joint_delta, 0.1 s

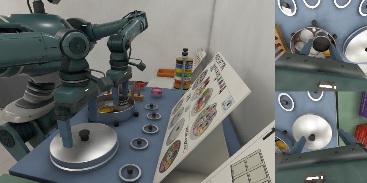R joints 103 73 -99 127 -84 91 -126, 348 -288 112, -1 0 -100, 0 -100 0, 110. L joints 104 10 -104 106 100 -75 82, 357 -25 84, 1 0 -100, -18 -98 0, 56. Torso joints 378. Base. Camera 587 -636 365, -24 90 -36, 97 26 0

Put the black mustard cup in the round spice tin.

L481496484500476515506490 B500500500
